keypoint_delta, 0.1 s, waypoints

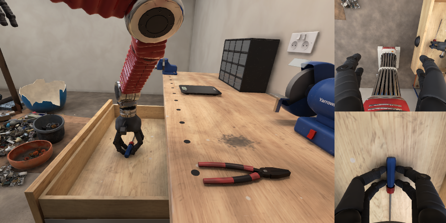R -130 393 556, 0 100 0, -100 0 -3, 19, tips 19 -16 147, 18 20 147, -18 19 147, -18 -18 146. L -548 -36 556, 0 100 0, 100 0 4, 126, tips 18 74 147, 18 -74 147, -18 -74 147, -18 74 147. Camera 1130, 2 38 93, 100 -5 0

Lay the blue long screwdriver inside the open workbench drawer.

R491461490519499501480499500t500488500i500511500m500509500r500491500 L500500500500500500500500500
